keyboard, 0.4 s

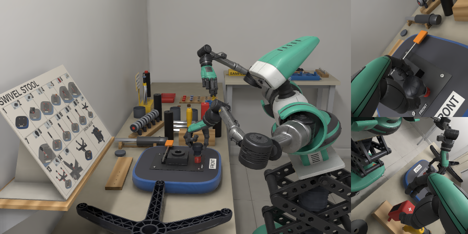R 178 498 1852, 1 100 2, 16 2 -99, 41, tips 15 19 125, 24 74 125, 6 75 126, -10 40 66, -22 39 60. L 84 632 1479, -2 100 3, 86 3 -50, 48, tips 15 -15 124, 24 -78 125, 6 -78 125, -10 -40 66, -21 -39 60. Base. Camera 777, -1 32 95, 100 2 0

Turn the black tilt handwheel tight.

R> x1 L> s1 e26 j1 x20 thumb 0 -1 0 index 0 3 0 middle 0 5 0
